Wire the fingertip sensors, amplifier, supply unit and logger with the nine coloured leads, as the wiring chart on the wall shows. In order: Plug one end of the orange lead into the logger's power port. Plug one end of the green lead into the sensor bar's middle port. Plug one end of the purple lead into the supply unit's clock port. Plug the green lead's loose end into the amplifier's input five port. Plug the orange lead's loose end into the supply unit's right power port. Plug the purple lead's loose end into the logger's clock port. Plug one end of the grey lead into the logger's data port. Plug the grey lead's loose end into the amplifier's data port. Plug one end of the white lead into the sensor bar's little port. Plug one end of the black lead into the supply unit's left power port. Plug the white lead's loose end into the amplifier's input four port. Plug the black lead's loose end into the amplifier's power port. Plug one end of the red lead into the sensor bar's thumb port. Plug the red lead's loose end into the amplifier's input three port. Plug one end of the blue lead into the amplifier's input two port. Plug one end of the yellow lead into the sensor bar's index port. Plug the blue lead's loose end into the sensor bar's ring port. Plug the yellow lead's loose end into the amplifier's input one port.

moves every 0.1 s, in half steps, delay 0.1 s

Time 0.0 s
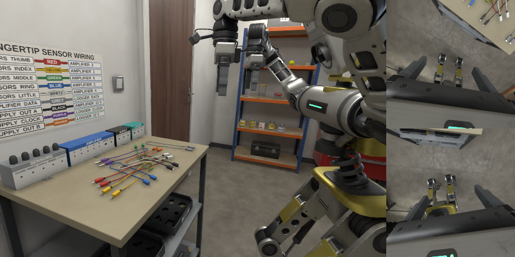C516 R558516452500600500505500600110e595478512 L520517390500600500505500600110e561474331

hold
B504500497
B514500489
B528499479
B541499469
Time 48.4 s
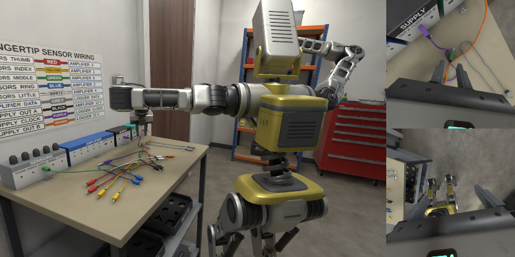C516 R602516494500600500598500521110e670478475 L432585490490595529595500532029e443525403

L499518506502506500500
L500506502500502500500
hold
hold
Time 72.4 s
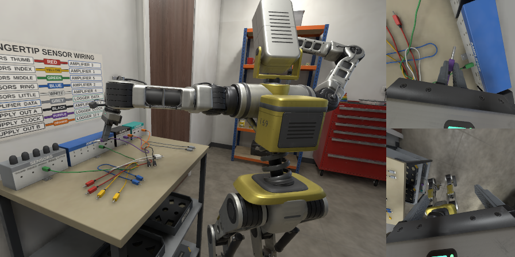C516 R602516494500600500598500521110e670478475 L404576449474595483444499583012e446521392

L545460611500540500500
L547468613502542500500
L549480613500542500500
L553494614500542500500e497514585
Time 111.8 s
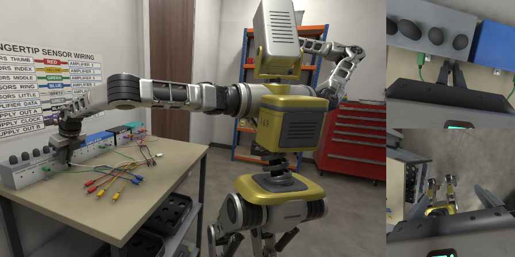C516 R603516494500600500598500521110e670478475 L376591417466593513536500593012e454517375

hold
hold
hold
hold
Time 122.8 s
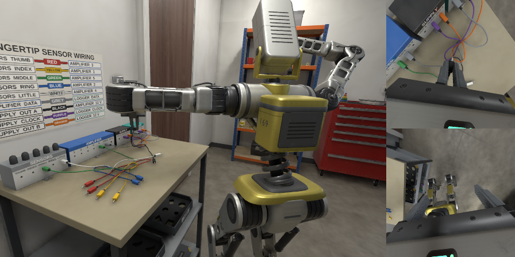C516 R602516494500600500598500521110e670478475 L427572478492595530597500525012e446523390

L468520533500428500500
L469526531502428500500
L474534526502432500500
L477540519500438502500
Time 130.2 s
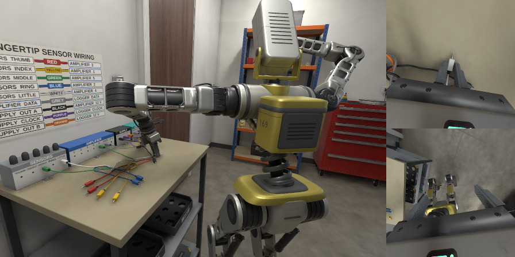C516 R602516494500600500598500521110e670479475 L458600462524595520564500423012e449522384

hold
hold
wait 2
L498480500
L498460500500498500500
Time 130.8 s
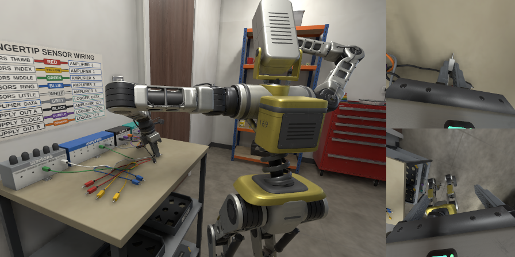C516 R602516494500600500598500521110e670479475 L458600462524595520563500423012e449522384

L496448499500488500500
L492448501500478500500
L482444499500466500500
L468442495500454500500e517500468
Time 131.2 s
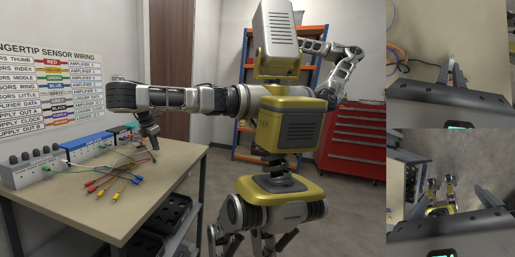C516 R602516494500600500598500521110e670479475 L457590462522595522570500428012e451521380

L451444492500442500500e517504470
L437452490500434500500
L429462487500430500500
L428470484500428500500
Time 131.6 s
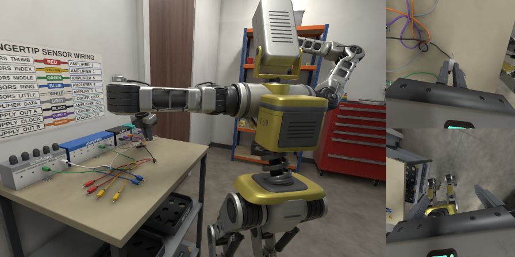C516 R602516494500600500598500521110e670478475 L447578460512595529592500462012e454521374

L428476484500426500500
L426484482500426500500
L426492480500426500500e503498496
L425498478500426500500
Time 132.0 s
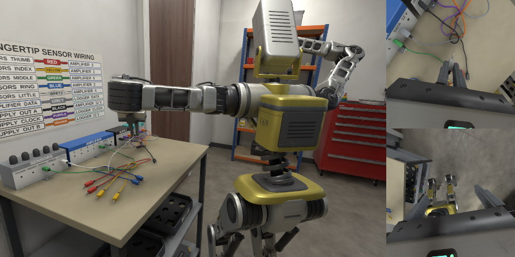C516 R602516494500600500598500521110e670478475 L434573457497595531600500509012e456518371

L423506475500426500500
L423516475500428500500
L427526476500432502500
L432536479500436502500
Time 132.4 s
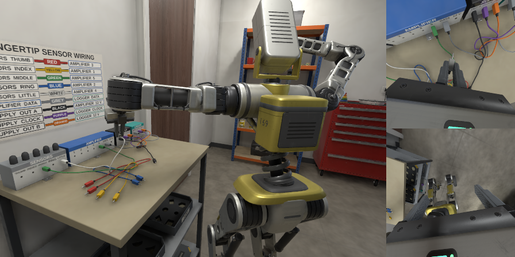C516 R602516494500600500598500521110e670478475 L415574452481595524577499564012e455518373

L447546487500444500500
L462554496500456500500
L469550503500470502500
L470542509500480502500
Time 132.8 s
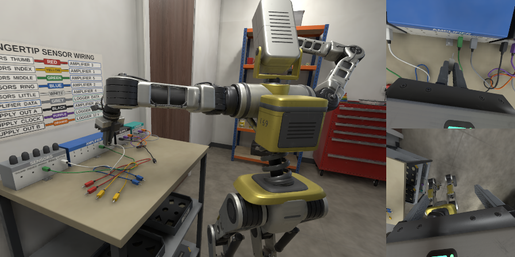C516 R602516494500600500598500521110e670478475 L403584449472595514544500590012e452518378

L470530511500490500500
L470520511
L481508507
hold
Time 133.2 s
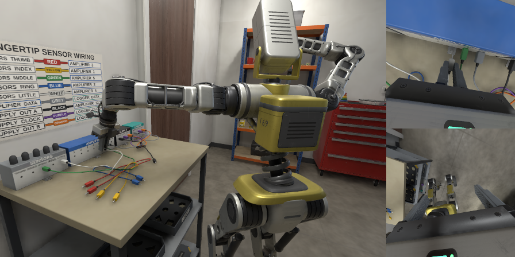C516 R602516494500600500598500521110e670478475 L398590450471595511536500593012e449520385

hold
hold
hold
L496500497502500502500
L493500495501500504500
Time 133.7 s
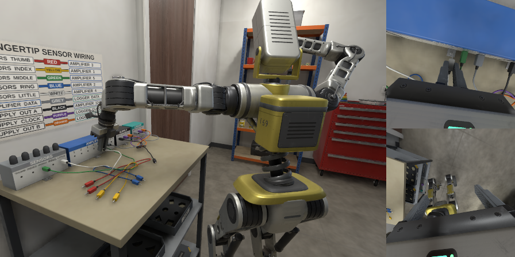C516 R602516494500600500598500521110e670478475 L396591451471595511536500593012e448520385

L489502492501500506500
L489502494501500506500
L490500500
L489500502
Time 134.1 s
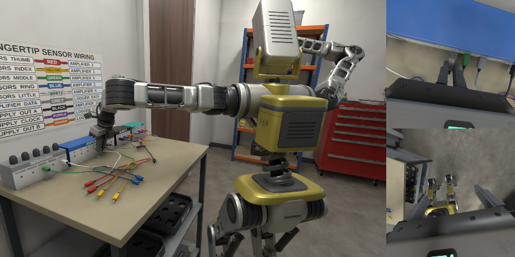C516 R602516494500600500598500521110e670478475 L394591450468594512536500593012e449520384

L489500504
L491500505
L489500504
L487500504
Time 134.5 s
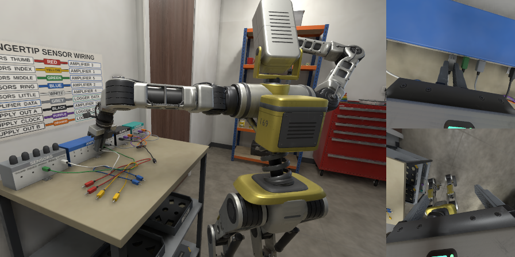C516 R603516494500600500598500521110e670478475 L392591451467594512536500593012e448520386

L485500504
L485500504
L483500505
L481500507
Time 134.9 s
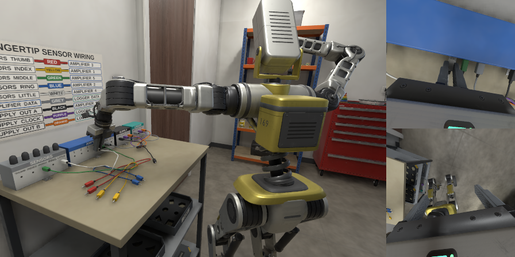C516 R603516494500600500598500521110e670478475 L391591451468594512536500593012e448521387

L476500508
L481500507
hold
L483500505503500505500
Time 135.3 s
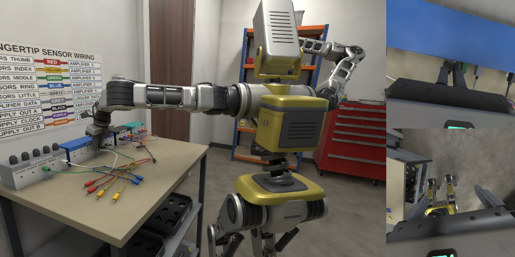C516 R603516494500600500598500521110e670478475 L390591452469594512536500593012e447521389

hold
hold
L489500502
L498500500503500505510
L500500500
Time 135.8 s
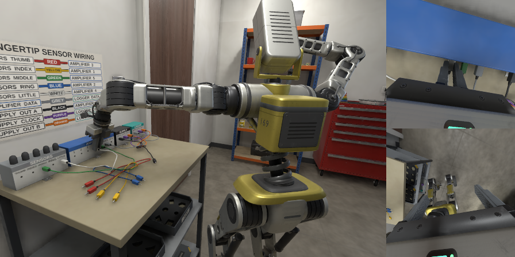C516 R603516494500600500598500521110e670478475 L390591452468594512536500593012e447521388

hold
hold
L500498498e501506496
L507482495e504504488
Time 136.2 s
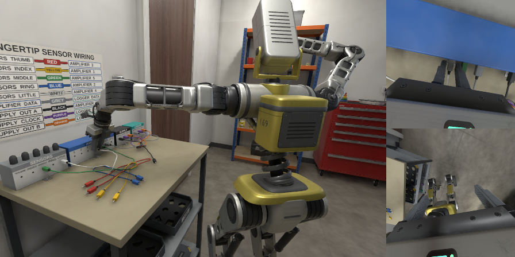C516 R602516494500600500598500521110e670478475 L390591452467593513536500593022e447520387

L513466494
L515460496500506500500
L517462497500514500500
L520466499500526500500
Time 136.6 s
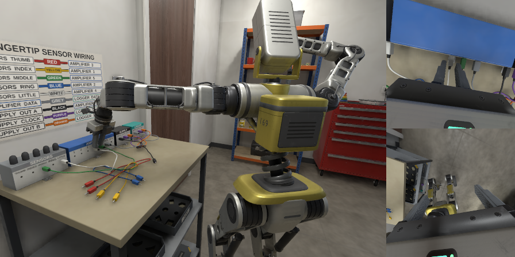C516 R602516494500600500598500521110e670478475 L392586451467593513537500593022e449520384

L526470500498538500500
L534474501498550498500
L542478503500560498500
L548484506500568500500
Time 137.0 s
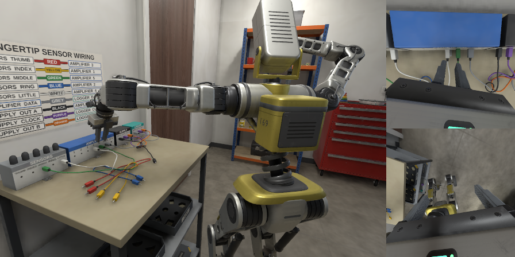C516 R602516494500600500598500521110e670478475 L397579451471594520557500582022e452519379

L552492506500572500500e514510476
L550500506498574498500
L548502506498574498503
L546502505500574500500
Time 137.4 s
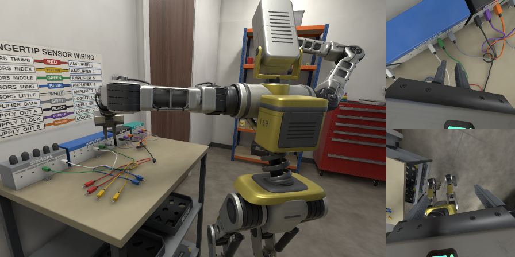C516 R602516494500600500598500521110e670478475 L408576452487594532592500539022e454520374

L546502503500574500500
L546502501498574500500
L544502503498574500500
L542502501500574500500
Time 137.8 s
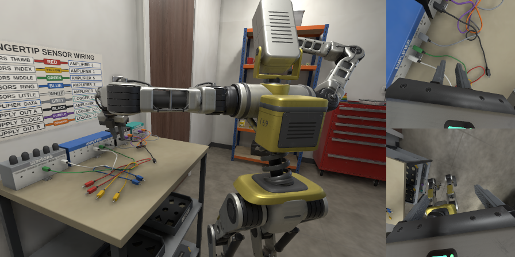C516 R602516494500600500598500521110e670478475 L417577452503594534600500492025e454521374

L543502499500574500503e490514515
L543502499500574500500
L540502500500574502500
L539502496498574502500
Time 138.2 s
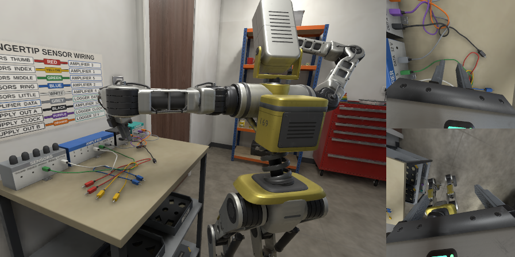C516 R602516494500600500598500521110e670478475 L427577453522594526576500436028e453523377

L539500496498574500500
L539502498500574500500
L539502498500574500503
L539502496500572500500
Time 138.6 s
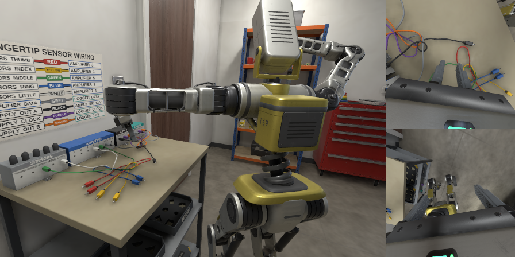C516 R602516494500600500598500521110e670478475 L435577452530595512538500408028e450523381

L539502496500572500500
L539502498500574502500
L539502498500574502500
L541506496500572500500
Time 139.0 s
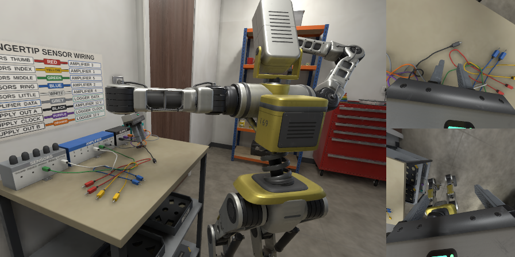C516 R602516494500600500598500521110e670478475 L444578451531595493477500403031e448523386

L541510495502572500500
L537520494502570500500e492508515
L532528491500564500500
L522532489500552500500
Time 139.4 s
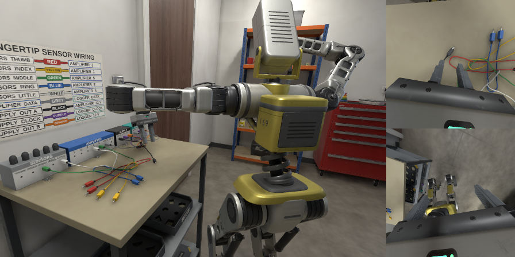C516 R602516494500600500598500521110e670478475 L453580450522595479431500428031e446523390

L514532488500542500500
L508530491500530500500
L503526492500518500500
L503516494
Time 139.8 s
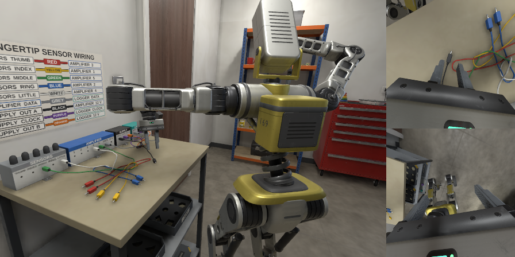C516 R602516494500600500598500521110e670478475 L456587448514595472411500454031e446524392

hold
L500500500
hold
L500502500500500500495
L505510493500502500500
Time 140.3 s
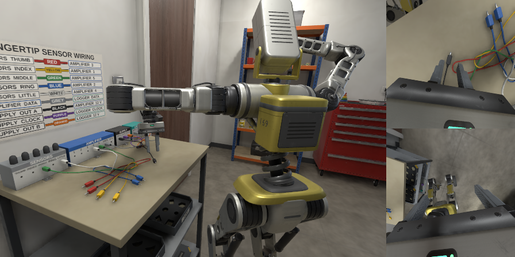C516 R602516494500600500598500521110e670478475 L456589447513595472410500457031e446524392

L513520484500502500491
L513526482500502500500
L513530484500502500489
L508532491
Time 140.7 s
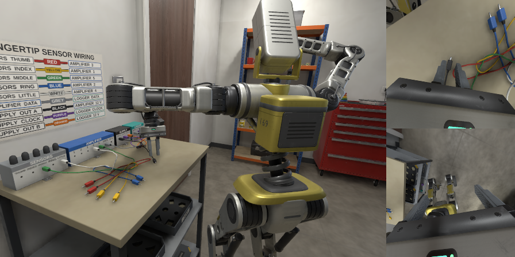C516 R602516494500600500598500521110e670478475 L459594444513595472409500458020e446523391

L502532498
L497524508
L494514513
L494506515
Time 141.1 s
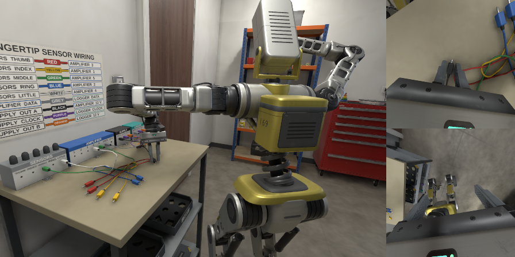C516 R602516494500600500598500521110e670478475 L459599445513595471409500459020e446523392

L494500513
hold
L500500502502500500480
L500500500
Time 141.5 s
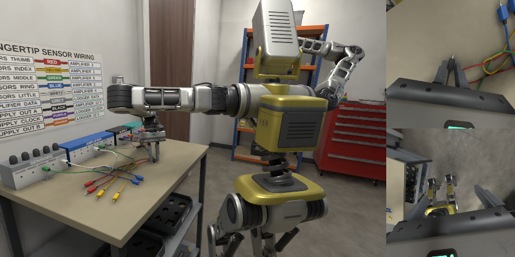C516 R602516494500600500598500521110e670478475 L458600447513595472409500459020e445524394

L498500500
L498500500
hold
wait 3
L500480500
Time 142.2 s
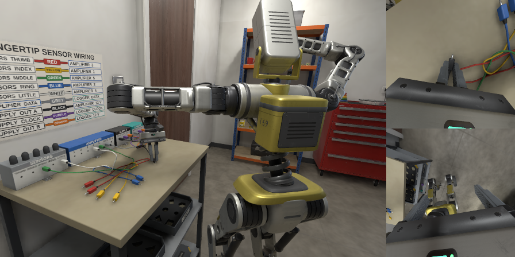C516 R602516494500600500598500521110e670478475 L458600447513595472409500459012e445524394

L500462500500498500500
L500460500500490500500
L500468502498478500500
L497468506498466500500
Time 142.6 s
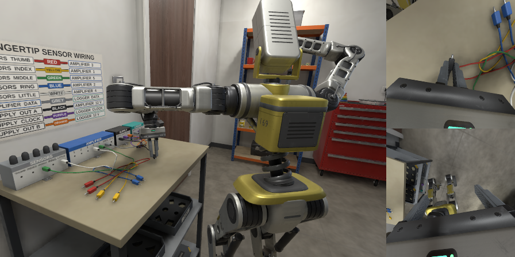C516 R602516494500600500598500521110e670478475 L458594447513595473410500456012e446523392

L493464507500456500500
L491460509500444500500e505502479
L486460512500436500500e507504481
L481464517500430500500e505506483
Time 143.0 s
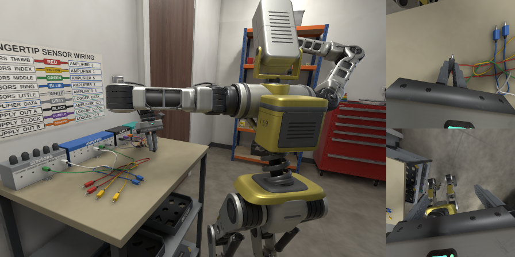C516 R602516494500600500598500521110e670478475 L457586448521595478429500430012e447523389

L476470521500430500500e506502487
L474474522500428500500
L472478522500428500500
L472482522500428500500
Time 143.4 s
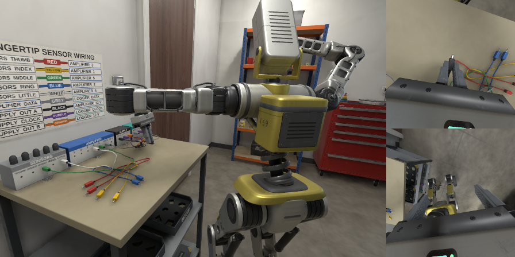C516 R602516494500600500598500521110e670478475 L452579452530595492474500404012e448523386

L472484522500428500500
L470486522500428500500
L468486521500428500500
L468488521500428500500
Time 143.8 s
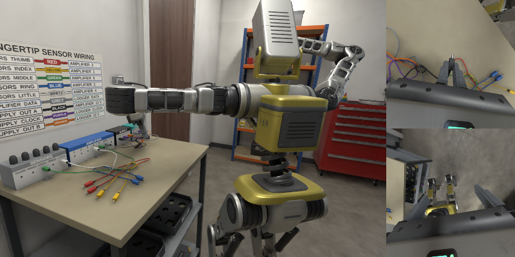C516 R602516494500600500598500521110e670478475 L446576457530595508527500404012e449523383

L468490521500428500500e504504490
L468492521500428502500e503506494
L466494521500428502500
L466498521500428500500
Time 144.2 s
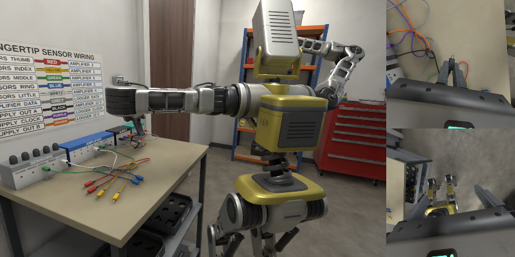C516 R602516494500600500598500521110e670478475 L439573461521595522572500431012e450523381

L464500521500428500500
L464500521500428500500
L464502521500428500500
L463506518500426500500
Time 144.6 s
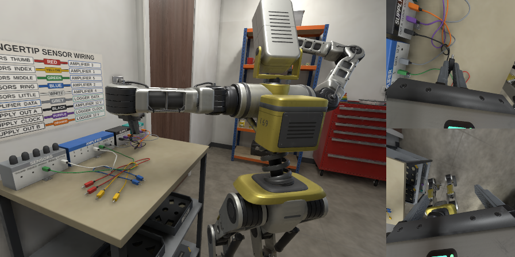C516 R602516494500600500598500521110e670478475 L431573466507595530597500477012e450522381

L463510518500426500500
L463512518500428500500
L463516516500428500500e488508526
L463520516500428502500
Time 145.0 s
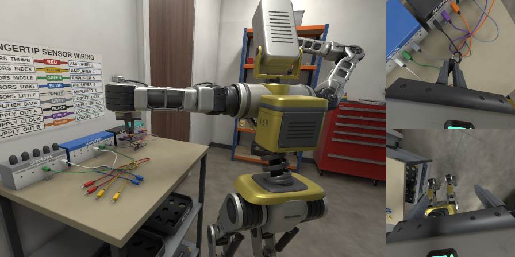C516 R602516494500600500598500521110e670478475 L423575470491595529595500530012e448521385

L465522515500428502500
L470530511500430500500
L474536508502436500500
L479536505500448500500
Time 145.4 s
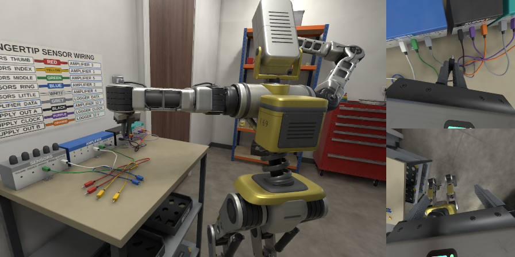C516 R602516494500600500598500521110e670478475 L416580473477595520567500574012e446523392

L481534503500458500500
L479530505500470500500
L476526508500480500500
L472522510
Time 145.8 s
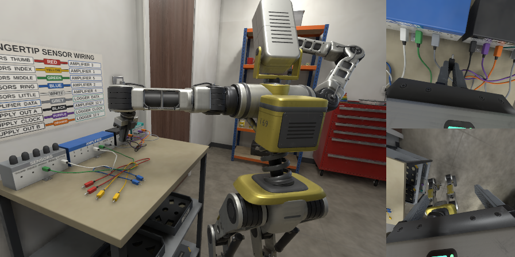C516 R602516494500600500598500521110e670478475 L411587474472595512540500592012e444524398

L474516510
L483508505
hold
hold
